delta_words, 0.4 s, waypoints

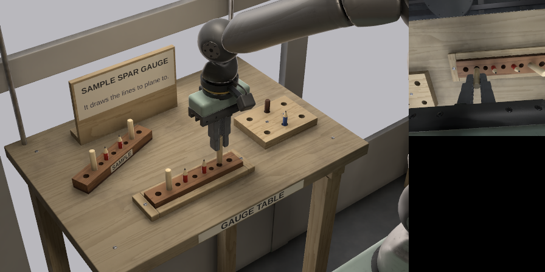R 20 767 980, 0 100 0, -81 0 -59, 11. Camera 850, -1 61 79, 100 1 0

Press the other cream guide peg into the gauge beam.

R left 1 down 12 away 1 close 11
